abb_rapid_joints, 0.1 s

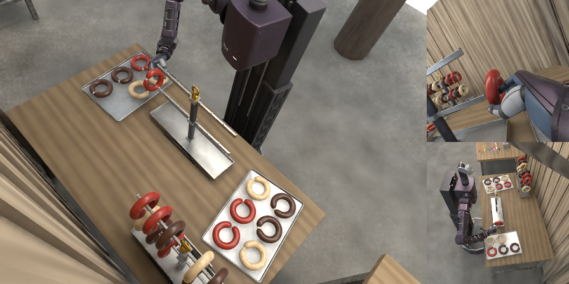R joints 3 76 -65 110 51 44 61, 324 -176 163, 17 95 -26, 96 -10 26, 10, tips 12 23 104, 13 54 105, 5 38 53, -9 36 47, -19 35 42. Torso joints 708. Base. Camera 693 633 1158, -35 -37 -86, -85 52 12
MoveAbsJ [2.7,75.6,-65.1,110.3,51.5,43.5,60.9], vmax, fine, tool0;
g_MoveTo 10.3;
Set_thumb [11.9,22.9,104.2];
Set_index [13.0,53.9,105.2];
Set_middle [5.5,37.6,53.1];
Set_ring [-8.5,35.7,46.8];
Set_little [-18.5,35.0,42.3];
Set_torso [707.6];
Set_base [0.0,0.0,0.0];

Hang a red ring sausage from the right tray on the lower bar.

MoveAbsJ [2.8,75.8,-65.1,110.6,51.4,42.9,60.6], vmax, fine, tool0;
g_MoveTo 0.0;
Set_thumb [12.2,40.9,98.2];
Set_index [15.4,36.6,99.2];
Set_middle [5.5,37.7,53.1];
Set_ring [-8.6,35.9,46.7];
Set_little [-18.3,35.0,42.2];
Set_base [-0.1,0.1,0.0];
